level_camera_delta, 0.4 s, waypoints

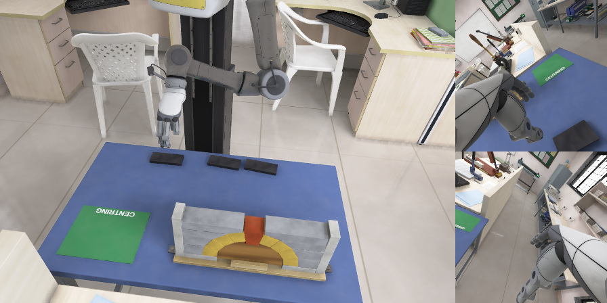R -648 304 986, 0 100 0, -39 0 -92, 104, tips 9 -10 133, 25 112 135, 7 113 135, -11 113 131. L -160 641 803, -1 100 -1, 10 1 99, 69, tips 12 -9 134, 26 -93 136, 7 -94 136, -11 -44 71. Base. Camera 799, 3 66 75, 100 -4 0

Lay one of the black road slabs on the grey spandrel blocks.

R500500500 L474611555501500500501t500500500i500501500m500500500r500500500 B500500500
